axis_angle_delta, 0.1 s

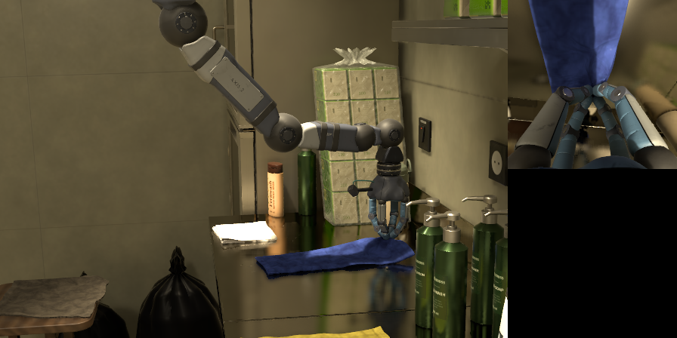R 219 -438 852, 0 0 -100, 95 -30 0, 4, tips 0 -9 147, 10 1 147, 0 11 147, -10 1 148. Base. Camera -1540 -535 1369, 95 24 -20, 24 -97 -3

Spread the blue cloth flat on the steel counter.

position: 0.0 0.0 0.0; gripper: 0.0; thumb: 0.0 3.8 -3.2; index: -4.8 -0.1 -4.9; middle: 0.0 -4.8 -4.9; ring: 4.9 -0.1 -5.0
base: 0.0 0.0 0.0
